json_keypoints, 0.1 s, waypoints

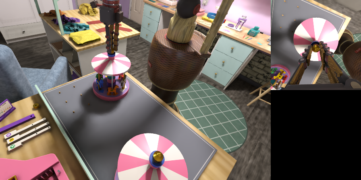R 525 161 273, 0 0 -100, -66 -75 0, 24. Camera 638 780 618, -29 -66 -70, -95 29 12
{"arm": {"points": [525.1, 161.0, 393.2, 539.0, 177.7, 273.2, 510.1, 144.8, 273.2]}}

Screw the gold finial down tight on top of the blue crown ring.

{"arm": {"points": [525.0, 161.5, 393.8, 539.2, 172.3, 273.7, 509.6, 151.3, 273.8]}}
